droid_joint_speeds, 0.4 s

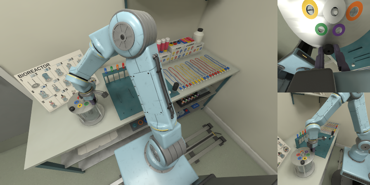R joints -3 27 36 115 -36 53 -30, 437 226 192, 0 0 -100, 93 -37 0, 24. Torso joints 529. Base. Camera 8 151 711, 56 -28 -78, -45 -90 0

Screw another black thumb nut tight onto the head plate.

[-0.41, -0.04, -0.53, -0.09, 0.36, -0.04, 1.82, 1.00, 0.000, 0.000, 0.000, 0.000]
